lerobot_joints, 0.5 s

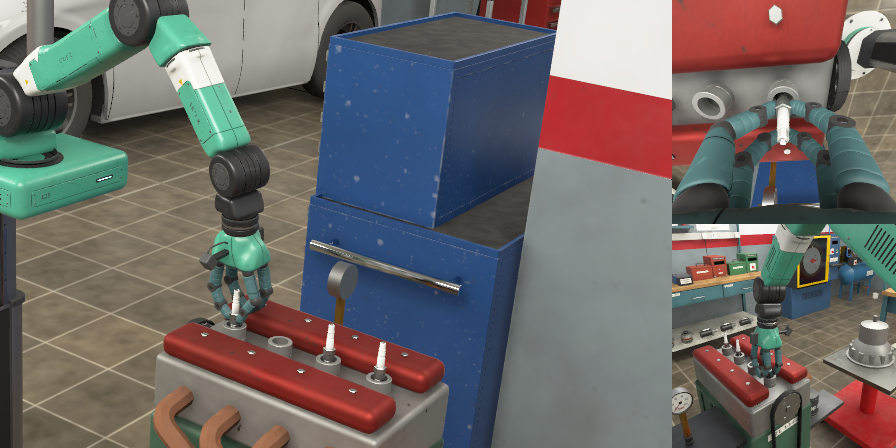R joints 7 50 90 11 40 168, 600 -33 974, 0 12 -99, -100 5 0, 9, tips 18 -13 146, 18 12 146, -18 5 145, -18 -5 145. Torso joints 924. Camera 1584 -1434 1754, -47 81 -34, 84 53 9
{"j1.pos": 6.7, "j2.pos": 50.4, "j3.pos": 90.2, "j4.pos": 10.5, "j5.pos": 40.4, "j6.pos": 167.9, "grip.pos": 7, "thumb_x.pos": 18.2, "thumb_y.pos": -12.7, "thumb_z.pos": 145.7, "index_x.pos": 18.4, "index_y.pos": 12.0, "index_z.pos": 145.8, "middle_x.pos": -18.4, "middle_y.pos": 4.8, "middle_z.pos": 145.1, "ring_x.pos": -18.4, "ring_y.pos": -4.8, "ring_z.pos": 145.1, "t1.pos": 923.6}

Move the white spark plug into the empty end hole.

{"j1.pos": 6.7, "j2.pos": 50.5, "j3.pos": 90.2, "j4.pos": 10.7, "j5.pos": 40.3, "j6.pos": 167.5, "grip.pos": 23, "thumb_x.pos": 18.0, "thumb_y.pos": -22.8, "thumb_z.pos": 145.9, "index_x.pos": 18.4, "index_y.pos": 22.9, "index_z.pos": 146.4, "middle_x.pos": -18.4, "middle_y.pos": 18.9, "middle_z.pos": 145.7, "ring_x.pos": -18.4, "ring_y.pos": -18.9, "ring_z.pos": 145.7, "t1.pos": 923.5}
